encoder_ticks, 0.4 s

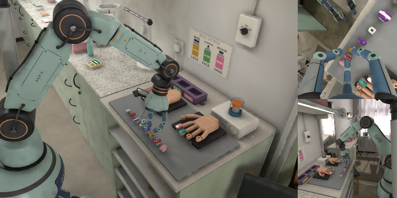R joints -7 23 97 -9 67 -15, 423 20 963, -26 -15 -95, 86 42 -30, 27, tips 0 -21 147, 19 11 146, -19 11 147. Torso joints 255. Base. Camera 287 -707 1619, 15 80 -58, 98 -18 -1
1973,2315,3157,1951,2805,1876,27,0,-21,147,19,11,146,-19,11,147,255,0,0,2048

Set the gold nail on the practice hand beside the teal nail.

1971,2320,3154,1946,2810,1868,27,0,-21,147,18,10,146,-18,10,147,255,0,0,2048
